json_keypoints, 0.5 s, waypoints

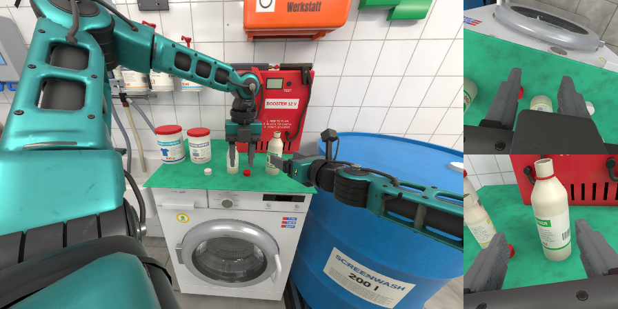R 513 281 114, 39 90 -19, 92 -40 0, 74. L 395 357 113, -1 0 -100, -78 63 1, 44. Camera 101 69 338, 59 67 -44, 75 -66 0
{"right": {"points": [466.1, 172.3, 137.0, 469.6, 299.1, 114.5, 555.9, 261.9, 114.2]}, "left": {"points": [395.7, 357.0, 232.9, 370.2, 377.0, 113.0, 419.7, 337.1, 112.7]}}

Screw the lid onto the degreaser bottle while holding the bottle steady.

{"right": {"points": [465.9, 189.7, 126.0, 485.1, 316.5, 113.1, 566.4, 269.3, 112.9]}, "left": {"points": [453.0, 390.8, 194.6, 423.5, 379.4, 74.6, 482.6, 402.8, 74.6]}}
